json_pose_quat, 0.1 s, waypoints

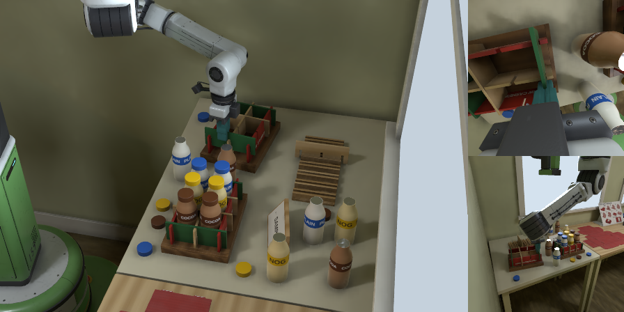R 577 154 895, -1 0 -100, -36 -93 1, 5. Base. Camera 627 -1355 2029, -1 78 -63, 100 1 0
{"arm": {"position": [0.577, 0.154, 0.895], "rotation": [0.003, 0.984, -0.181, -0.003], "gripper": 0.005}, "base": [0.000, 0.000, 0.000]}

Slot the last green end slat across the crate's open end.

{"arm": {"position": [0.577, 0.154, 0.871], "rotation": [-0.001, 0.984, -0.181, -0.002], "gripper": 0.000}}
